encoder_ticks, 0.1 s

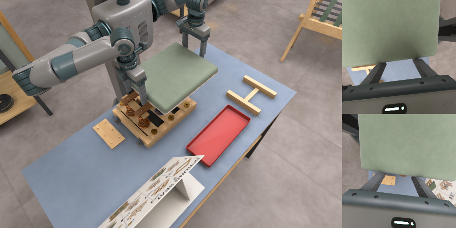R joints 120 55 -91 111 -65 104 -30, 502 -305 1103, 1 1 -100, 100 -1 1, 90. L joints 121 23 -93 104 120 -93 -9, 504 47 1105, 0 1 -100, -100 0 0, 91. Torso joints 611. Base. Camera 1018 -597 1771, -42 40 -82, 71 71 -2
3415,2670,1011,3316,1308,3235,1709,90,3427,2306,994,3232,3413,995,1948,91,611,0,0,2048

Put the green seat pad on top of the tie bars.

3428,2763,1012,3376,1312,3263,1681,90,3437,2224,1002,3255,3426,1046,2040,90,611,0,0,2048
